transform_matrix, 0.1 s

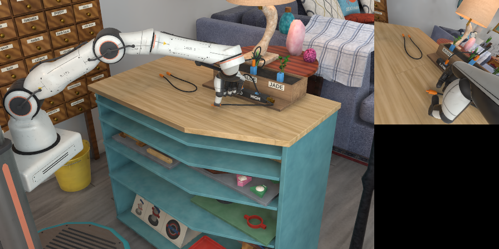R 557 -525 23, -2 21 -98, 99 16 2, 12, tips 24 43 155, 25 91 157, 9 61 105, -14 57 94, -30 56 85. Camera -821 -1060 738, 78 39 -48, 42 -91 -5
matrix: -0.157 0.987 -0.017 0.557 0.966 0.157 0.205 -0.525 0.205 0.016 -0.979 0.023; gripper: 0.012; thumb: 0.024 0.043 0.155; index: 0.025 0.091 0.157; middle: 0.009 0.061 0.105; ring: -0.014 0.057 0.094; little: -0.030 0.056 0.085

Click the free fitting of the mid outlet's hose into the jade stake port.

matrix: -0.150 0.989 -0.015 0.565 0.969 0.150 0.198 -0.520 0.198 0.015 -0.980 0.011; middle: 0.008 0.062 0.105
